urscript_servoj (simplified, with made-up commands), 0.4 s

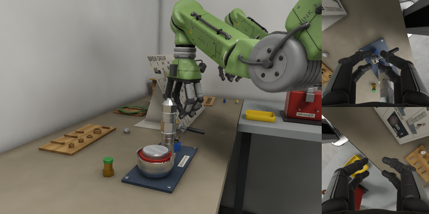R joints 35 -19 75 61 106 164 97, 404 -424 170, 0 0 -100, 90 -43 0, 31, tips 18 -23 146, 18 24 147, -18 24 147, -18 -24 147. L joints -22 -42 67 90 114 155 124, 342 89 116, 0 0 -100, -98 21 0, 19, tips 19 18 146, 18 -17 146, -18 -16 146, -18 15 146. Torso joints 795. Base. Camera -9 682 287, 57 -79 -22, -81 -59 3
right: servoj([0.6128, -0.3234, 1.3162, 1.0685, 1.8526, 2.8550, 1.6864])
right: rq_move(192)
right: set_thumb([0.018, -0.023, 0.146])
right: set_index([0.018, 0.024, 0.147])
right: set_middle([-0.018, 0.024, 0.147])
right: set_ring([-0.018, -0.024, 0.147])
left: servoj([-0.3895, -0.7318, 1.1701, 1.5753, 1.9870, 2.7100, 2.1655])
left: rq_move(217)
left: set_thumb([0.019, 0.018, 0.146])
left: set_index([0.018, -0.017, 0.146])
left: set_middle([-0.018, -0.016, 0.146])
left: set_ring([-0.018, 0.015, 0.146])
set_torso([0.795])
set_base([0.000, 0.000, 0.0000])

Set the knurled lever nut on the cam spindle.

right: servoj([0.6130, -0.3223, 1.3122, 1.0715, 1.8529, 2.8557, 1.6866])
right: set_thumb([0.018, -0.024, 0.146])
right: set_middle([-0.018, 0.023, 0.147])
left: servoj([-0.3899, -0.7375, 1.1826, 1.5704, 1.9830, 2.7145, 2.1619])
left: rq_move(200)
left: set_thumb([0.019, 0.025, 0.149])
left: set_index([0.018, -0.025, 0.149])
left: set_middle([-0.018, -0.025, 0.149])
left: set_ring([-0.018, 0.024, 0.148])
